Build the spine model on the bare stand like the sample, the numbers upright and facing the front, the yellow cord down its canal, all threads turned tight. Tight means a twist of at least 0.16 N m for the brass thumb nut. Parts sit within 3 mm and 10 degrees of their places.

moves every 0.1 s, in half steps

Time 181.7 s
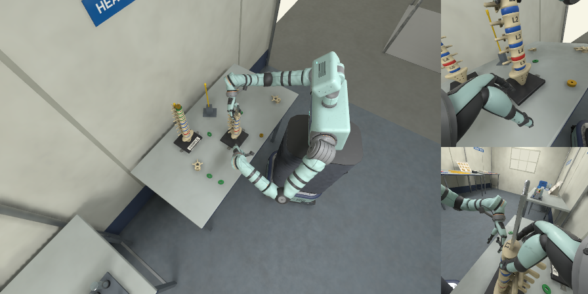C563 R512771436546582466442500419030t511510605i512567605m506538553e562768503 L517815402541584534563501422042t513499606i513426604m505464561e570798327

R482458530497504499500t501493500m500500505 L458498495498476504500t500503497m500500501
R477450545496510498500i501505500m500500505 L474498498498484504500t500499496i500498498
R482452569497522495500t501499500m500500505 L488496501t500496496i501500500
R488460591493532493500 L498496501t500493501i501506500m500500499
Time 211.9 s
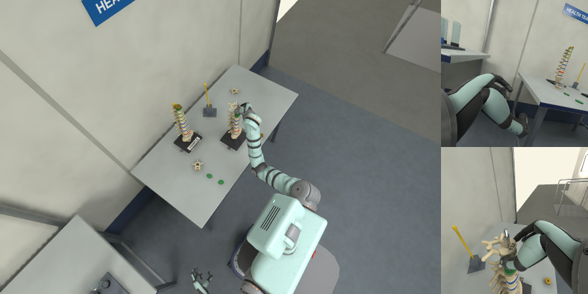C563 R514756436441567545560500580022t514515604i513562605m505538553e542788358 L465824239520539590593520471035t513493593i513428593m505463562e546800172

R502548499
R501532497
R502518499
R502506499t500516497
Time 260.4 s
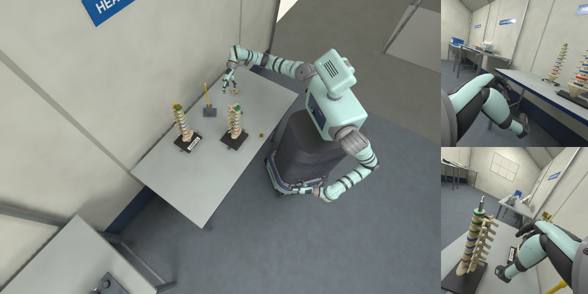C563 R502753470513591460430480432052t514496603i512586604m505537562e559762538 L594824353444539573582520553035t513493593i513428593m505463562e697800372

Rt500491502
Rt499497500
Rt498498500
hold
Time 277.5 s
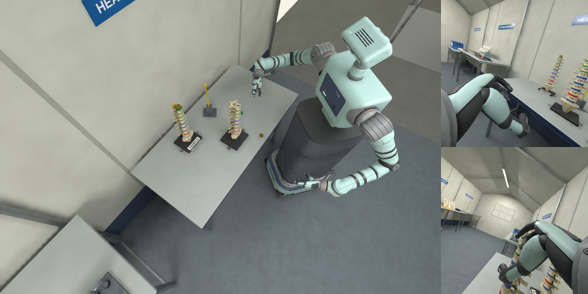C563 R541759462504566425445439443041t513502599i513577599m506536562e609767545 L594797353444539573582520553035t513493593i513428593m505463562e703772361

R492596566509524482500
R487596565511526478500
R483598563512526475500
R479598561511526473500
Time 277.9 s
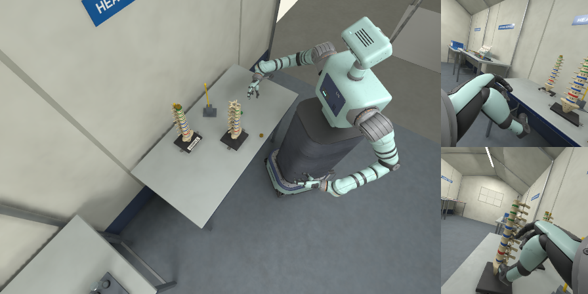C563 R539779475501570429429451450041t513502598i513577599m506536562e621768546 L594797353444539573582520553035t513493593i513428593m505463562e703772361

R474598557511526473500
R472596554509526472500
R470598552508526470500e488510489
R470598548507526468500
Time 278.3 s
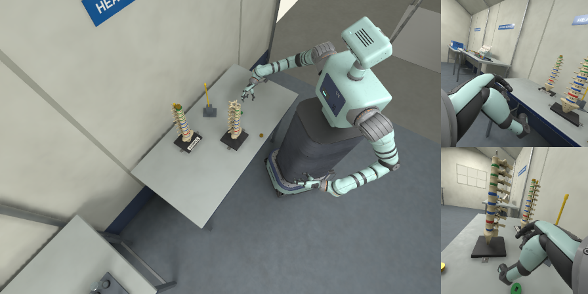C563 R533801487503574433412471463042t513502598i513577599m506536562e620769544 L594797353444539573582520553035t513493593i513428593m505463562e703772361

R468596542506524469500
R468592534504522471500
R473582524503518476500
R479566512503514483500
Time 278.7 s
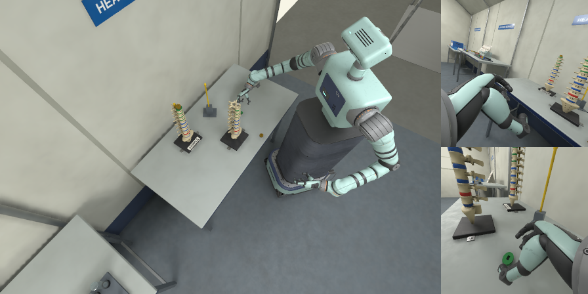C563 R526824496510574434402495480042t513502598i513577599m506536562e613772539 L594797353444539573582520553035t513493593i513428593m505463562e703772361

R487546502503510491500
R494528495501506494500
R498512494
hold
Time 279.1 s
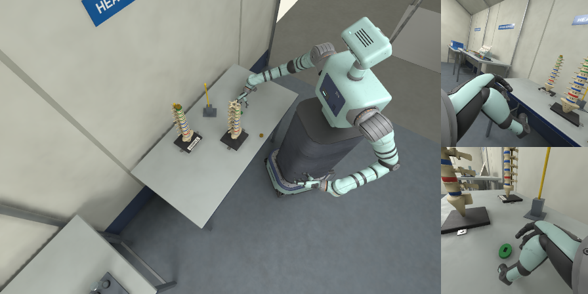C563 R524832496511574434401500484042t513502598i513577599m506536562e609774536 L594797353444539573582520553035t513493593i513428593m505463562e703772361

hold
hold
R495510489500498500500t500505494i500495494
R492524478501496502500
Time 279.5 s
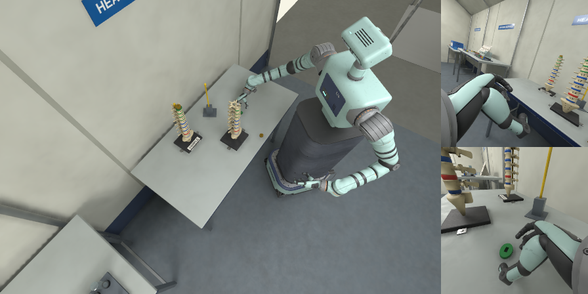C563 R523834495511574434401500483037t513505596i513573596m506536562e608775534 L594797353443539573582520553035t513493593i513428593m505463562e703772361

R493532473i500495494
R495532475502498499500t500503496i500496496
R497522482t500506498i500495498
R500512490i500496499
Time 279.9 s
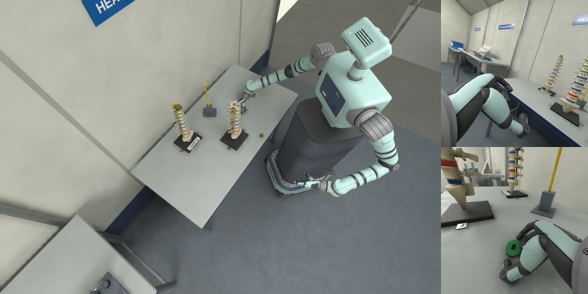C563 R522840490512575434402500482029t513510591i513568591m506536562e605778529 L594797353444539573582520553035t513493593i513428593m505463562e703772361

R499504496i501495500
Rt500505499i501495500
hold
Rt500504500i500495501
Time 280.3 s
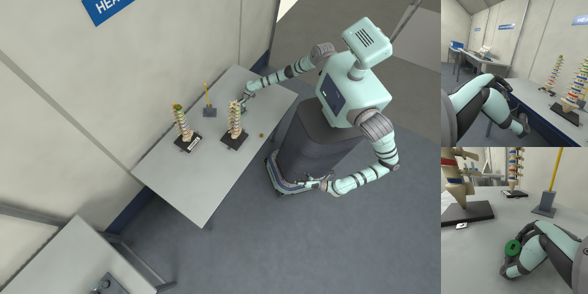C563 R522841490512575435402500482022t514515590i514563591m506536562e605778528 L594797353443539573582520553035t513493593i513428593m505463562e703772361

Rt500503500
Rt499499500i500499500
Rt499503499i500496498m500500499
Rt500507498i501493497m500500497
Rt500508499i501492498
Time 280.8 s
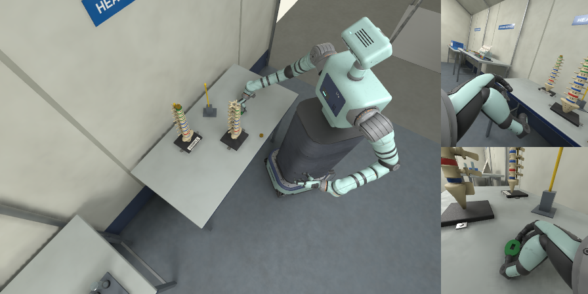C563 R522841490512575435402500482021t514516590i514561590m506536560e605778528 L594797353443539573582520553035t513493593i513428593m505463562e703772361

Rt499509499i501491498m500500497
Rm500500497
Rt500510498i502490498
R502498499m500500497
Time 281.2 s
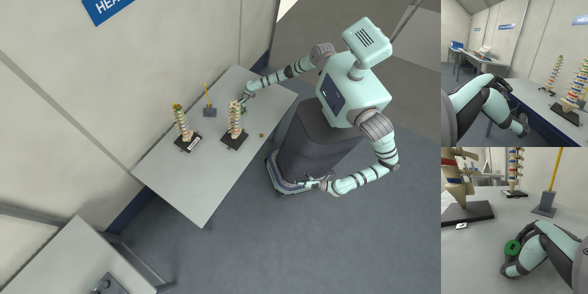C563 R522841490512575435402500482020t514516591i514561591m506536557e604778528 L594797353444539573582520553035t513493593i513428593m505463562e703772361

R502486499
R499468498499500503500
R498440497502498506500t500507498i500493497m500500498
R498416494506494508500t500506498i500494498
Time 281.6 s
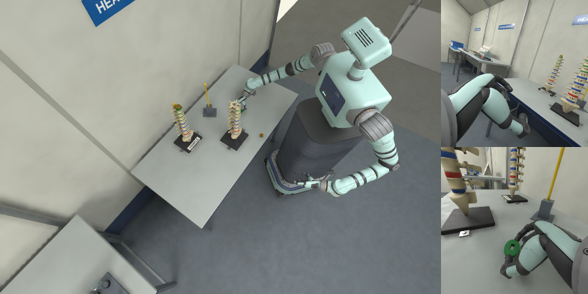C563 R522832489511576436402498481020t514516591i514561592m506537554e607776532 L594797353444539573582520553035t513493593i513428593m505463562e703772361

R496392491508490512500t500507498i500493498m500501498
R493378486509488516500t500508498i501492497
R491372480509488516500i501491497
R490372475506486515500t501510497i502490496e482458537
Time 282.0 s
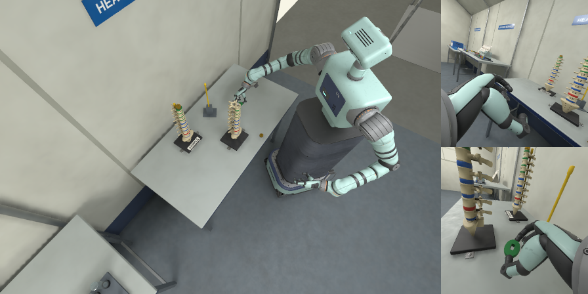C563 R520806486507582443405489472020t513516591i514561592m506537553e606767544 L594797353444539573582520553035t513493593i513428593m505463562e703772361

R491372472506484515500e474458530
R490372471506484515500e467454526
R489374466505482514500e456450521
R490374461504482512500e449450514
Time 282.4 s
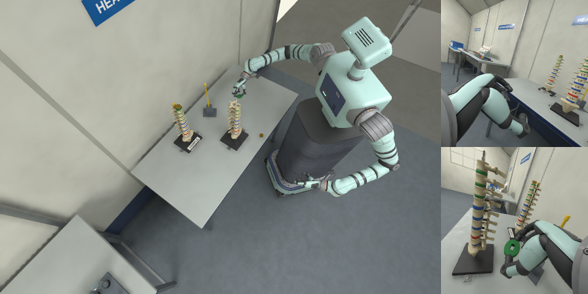C563 R517779479505585447411480460020t514516591i514561592m506537553e599756550 L594797353444539573582520553035t513493593i513428593m505463562e703772361

R489378456501480509500e443450505
R489380452500478507500e434448497
R488382445499476503500e428448487
R491388438499474498500e420448473
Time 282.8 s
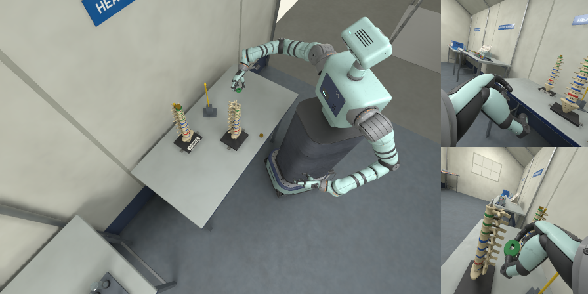C563 R515753468510585449419477445020t514516591i514561592m506537553e584745549 L594797353443539573582520553035t513493593i513428593m505463562e703772361

R489396428498472494500e413450455
R488404416496468488500e405454437
R490426405497466478500e403458416
R491450399499466471500t501508497i501492497e413466402
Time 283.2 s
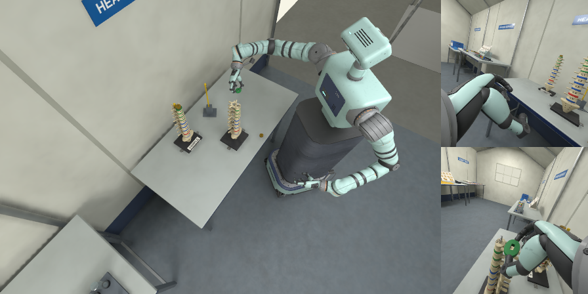C563 R513736449534582454433486427020t514516591i514561592m506537553e564734535 L594797353443539573582520553035t513493593i513428593m505463562e703772361

R493480410501472470500t501507498
R500508430503480473500t501508498
R502520457502490482500t500509497i501491496
R504522481500496490500t500508497i501492497
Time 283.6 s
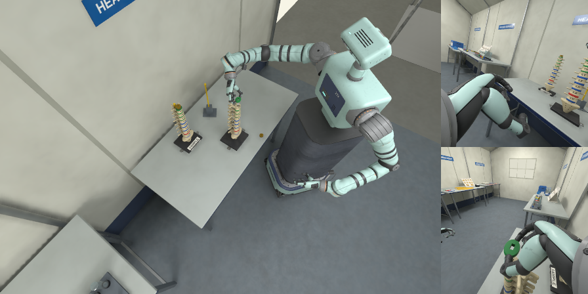C563 R513738436554575461442499419020t514516591i514561591m506537553e554731519 L593797353444539573582520553035t513493593i513428593m505463562e703772361

R504514495t500505498i501494498
Rt500504499i501495499
hold
hold
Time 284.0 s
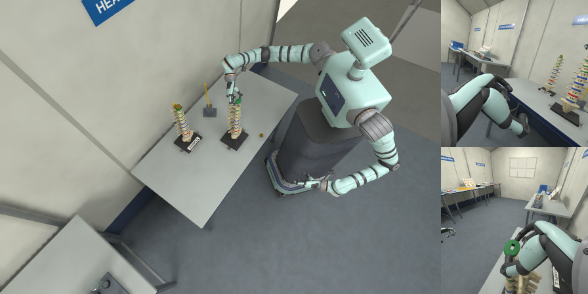C563 R513739436554574461442500418020t514516591i514561592m506537553e554732517 L594797353444539573582520553035t513493593i513428593m505463562e703772361

R500496500501500502500
R501496502505500504500
R503496501506500505500
R503500501506498505500
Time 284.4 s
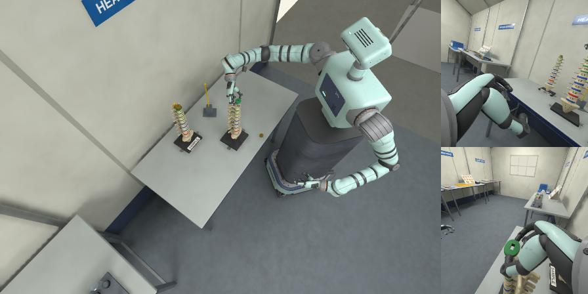C563 R513739436553577463442500418020t514516591i514561592m506537553e553731517 L594797353444539573582520553035t513493593i513428593m505463562e703772361

R501504502
R501508502
R503510501
R503508501
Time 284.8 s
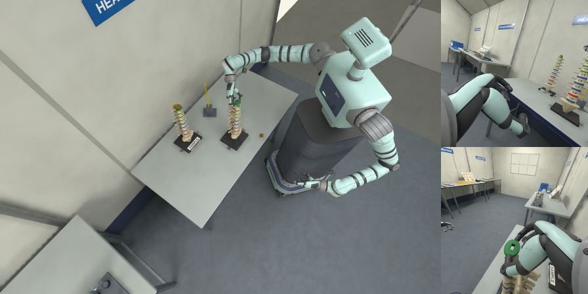C563 R513742436552578465443501418020t514516591i514561592m506537553e553732517 L594797353444539573582520553035t513493593i513428593m505463562e703772361

R503508501
R503508501
R503508501
R503508501
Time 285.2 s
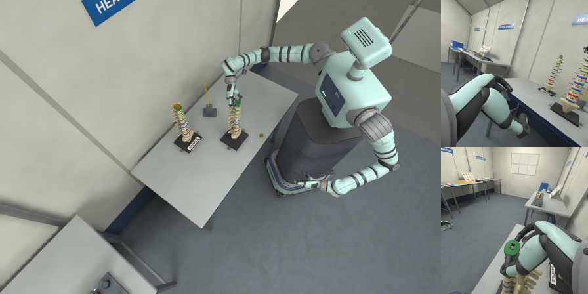C563 R513744436552578465443501418021t514516591i514561592m506537553e554733517 L594797353444539573582520553035t513493593i513428593m505463562e703772361

R503508501
R503508501
R503508501
R503506501
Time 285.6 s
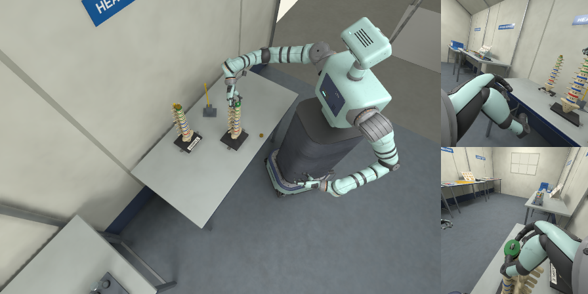C563 R513746436552578465443501418021t514516591i514561592m506537553e554735517 L594797353444539573582520553035t513493593i513428593m505463562e703772361

hold
hold
R502502499
R502506499
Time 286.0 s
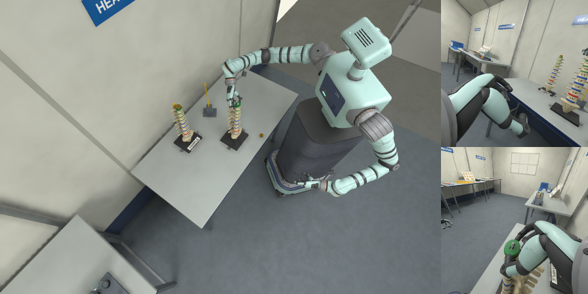C563 R513747436552578465443501418021t514516591i514561592m506537553e554735517 L594797353444539573582520553035t513493593i513428593m505463562e703772361

R503504501501494502500
R502502499501486502500t500506498i501494498
R501498497500476500500t500504499i501495499
R502496496500472500500
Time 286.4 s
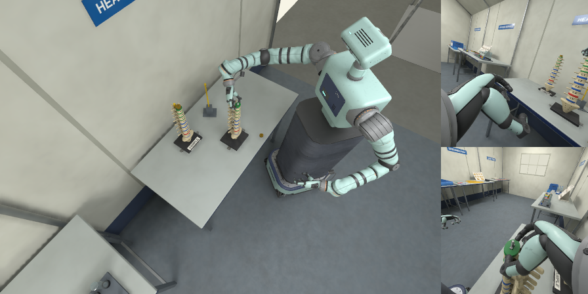C563 R513748436555578470452501412021t514516591i514561591m506537553e553734514 L594797353444539573582520553035t513493593i513428593m505463562e703772361

R503496498500480500500t500505498i501494498
Rt499506498
Rt499508498i501493498
Rt499509497i501492498
Rt499507498i501493498
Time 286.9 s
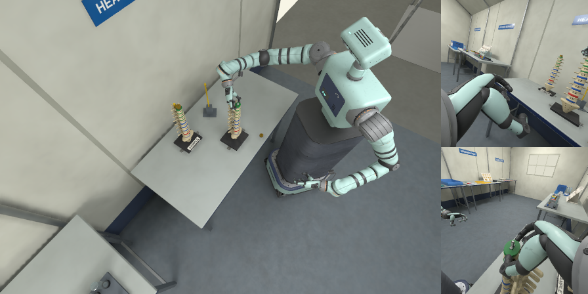C563 R513748436558578475459501409021t515516591i514561591m506537553e552733511 L593797353444539573582520553035t513493593i513428593m505463562e703772361

Rt500502499i501498499
Rt500499500i500501500
Rt500498500
Rt500497500i500502500
Ri500502500
Rt499495500i499506500m500500501
Rt498493502i499508503m500499505
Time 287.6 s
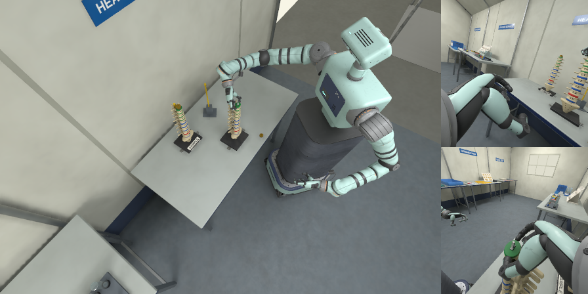C563 R513748436558578475459501409025t515513591i514564591m506537553e552733511 L594797353444539573582520553035t513493593i513428593m505463562e703772361

Rt498495501m500500505
Ri500504502m500500505
Rm500500505
hold
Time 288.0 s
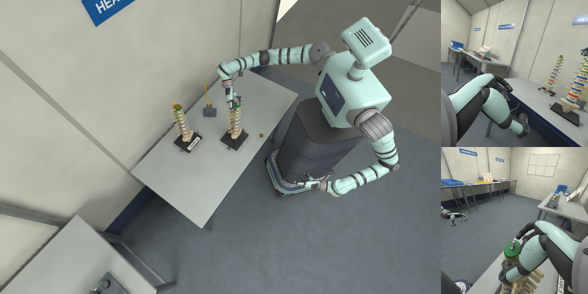C563 R513748436558578475459501409034t513507592i513571594m506537559e552733511 L594797353444539573582520553035t513493593i513428593m505463562e703772361

R500494500m500500503
R492484506
R490472507499500503500
R513464498497498517500
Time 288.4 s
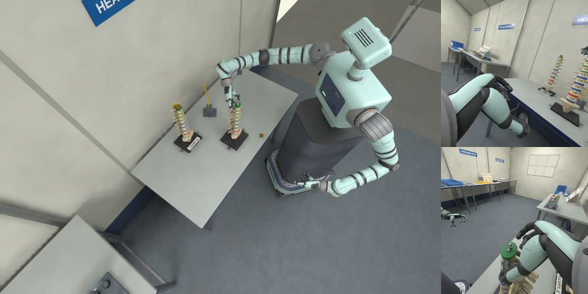C563 R511745436557578475459501409034t513507592i513571594m506537562e551731511 L594797353444539573582520553035t513493593i513428593m505463562e703772361

R544464486494496531500
R572482482491494540500
R587502478491490543500
R579520484493488536500
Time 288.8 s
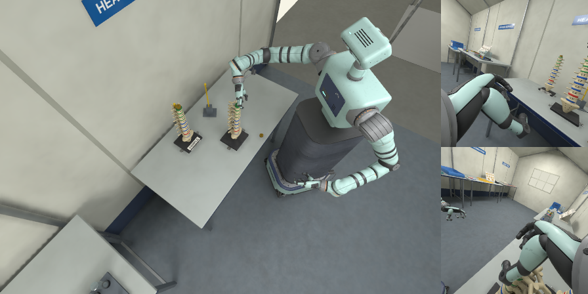C563 R524742433534590473466485407035t513507592i513571594m506537562e556736519 L594797353444539573582520553035t513493593i513428593m505463562e703772361

R564530490497488527500
R543528495500490517500
R528520498500492510500
R514510500
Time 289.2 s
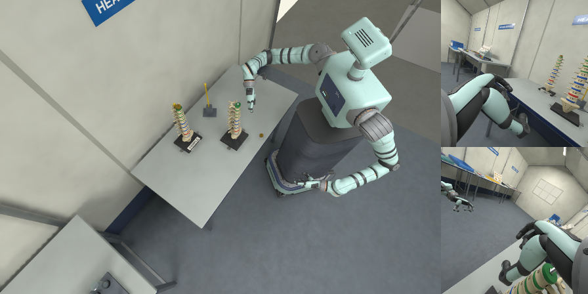C563 R534748431522594474475479405035t513507592i513571594m506537562e560743523 L594797353444539573582520553035t513493593i513428593m505463562e703772361

hold
hold
hold
Rt500499503i500503503m499500504
Rt501495508i502508509m499503519
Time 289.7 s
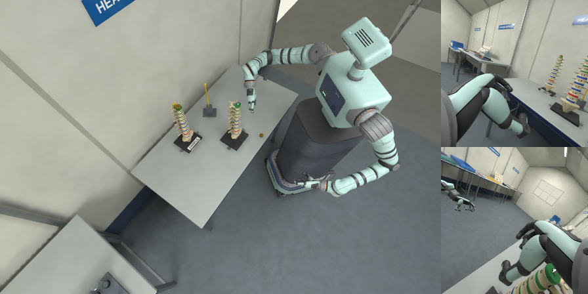C563 R534749431522594474476479405035t513507593i513572595m505537563e560743523 L594797353444539573582520553035t513493593i513428593m505463562e703772361

Rt502488510i505514510m499522536
Rt502485508i504512507m500544538
Rt501488504i505508502m500548524
Rt498494501m502535508
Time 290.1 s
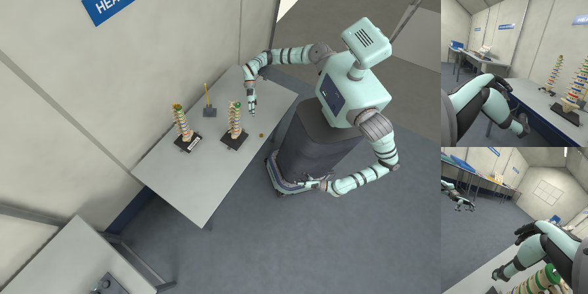C563 R534749431522594474476479405070t515493603i517587604m504564603e560743523 L594797353444539573582520553035t513493593i513428593m505463562e703772361

Rt498498500
Ri501501500
R504500502t499502501i501495501m500498500
R513510501501496504500t500508501i500489501m500491499
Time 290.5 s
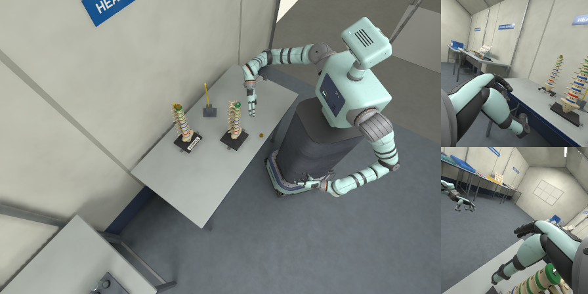C563 R534749431522594474476479405081t513490603i520588605m505588606e560743523 L594797353444539573582520553035t513493593i513428593m505463562e703772361

R524524500500492510500t500512501i500486501m500489500e516526501
R536540502500488514500t500511501i500489500m500489500e524538503
R542556505503484515500t500509500i500490500m500488500e530544508
R545576508504480517500t500505499i500496500m500494500
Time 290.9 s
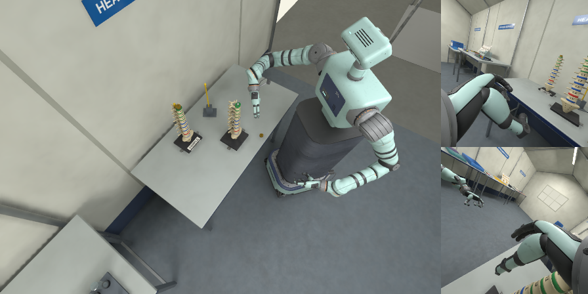C563 R541758432515596476486478403058t513503606i520573606m505575605e565751524 L594797353444539573582520553035t513493593i513428593m505463562e703772361

R544590511506476515500t500503498i500496500m500495500
R542596515507474514500t500500499i500499500m500499500
R536600517507474514500t500502500i500496499m500495499
R531600517508474512500i500499500m500498500e543544499
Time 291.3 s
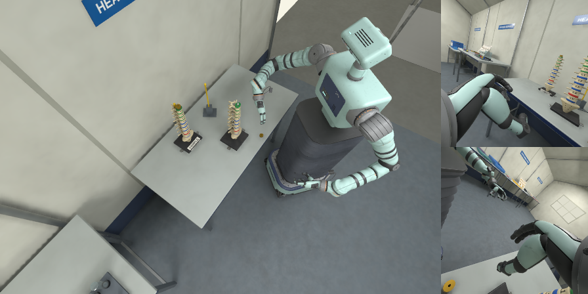C563 R548777434509598482505481402052t513505604i520569606m505571605e575761526 L594797353444539573582520553035t513493593i513428593m505463562e703772361

R527600518511476509500t500503500m500499500e540540494
R523602518511476509500t500510500i500497500m500497500e533532492
R518602519511474509500t499500500i501500500m500499500e529528490
R515598519512476506500t500506500i500497500m500497500e525526487
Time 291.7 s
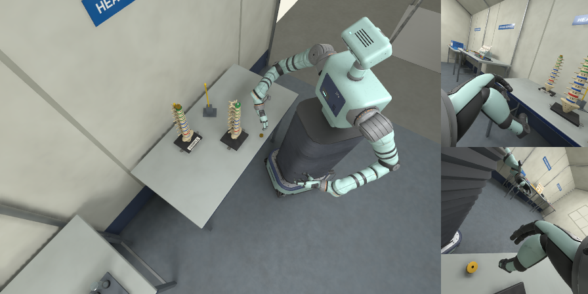C563 R553800438504599490524489404044t513511605i520567605m505567605e583769524 L594797353444539573582520553035t513493593i513428593m505463562e703772361

R513592518512480506500t500499500i500502500m500502500
R509578513509484506500
R507562510506488505500t500498500
R505544507505492504500
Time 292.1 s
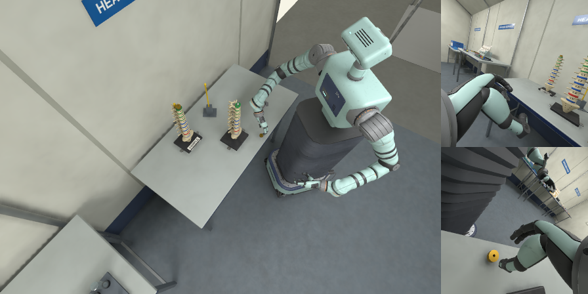C563 R556821442501600498539498408045t513511605i520568605m505569605e587773521 L594797353444539573582520553035t513493593i513428593m505463562e703772361

R502528503
R501512502
hold
hold
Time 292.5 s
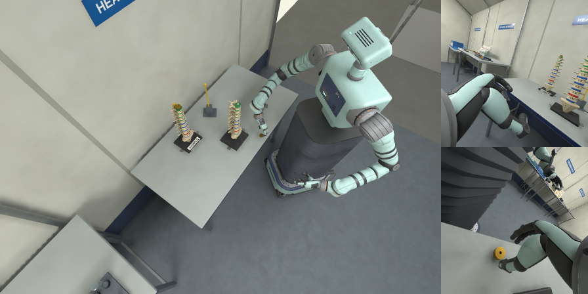C563 R556826443500600499541500409046t513510605i520568605m505569605e587774520 L594797353444539573582520553035t513493593i513428593m505463562e703772361

R502514499502500499500t500503500i500497500m500497500
R502532496t500505500i500495500m500495500
R502538496t500505500i500495500
R502538496t500505500i500495500m500495500
